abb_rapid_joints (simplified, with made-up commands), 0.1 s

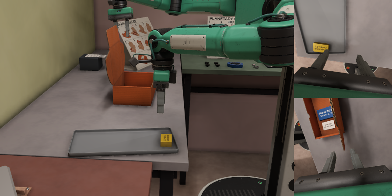R joints 85 41 -74 84 97 -98 -37, 653 -231 242, -8 20 -98, 98 -15 -12, 39. L joints 78 67 -88 117 81 -83 45, 496 337 99, 0 -1 -100, -10 -99 1, 75. Torso joints 648. Base. Camera 556 1344 465, -1 -95 -32, -100 1 1
T_ROB_R: MoveAbsJ [85.2,41.2,-73.6,84.0,96.6,-98.4,-36.7], v10, fine, tool0;
T_ROB_R: g_MoveTo 38.9;
T_ROB_L: MoveAbsJ [77.8,66.7,-88.1,117.1,81.4,-83.4,44.7], v10, fine, tool0;
T_ROB_L: g_MoveTo 75.1;
Set_torso [648.2];
Set_base [0.0,0.0,0.0];

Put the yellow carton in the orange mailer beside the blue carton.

T_ROB_R: MoveAbsJ [85.1,41.1,-73.6,84.0,96.5,-98.3,-36.7], v10, fine, tool0;
T_ROB_L: MoveAbsJ [77.9,72.7,-88.9,116.0,82.0,-81.8,38.1], v300, fine, tool0;
Set_torso [649.2];
Set_base [-0.2,0.0,0.0];
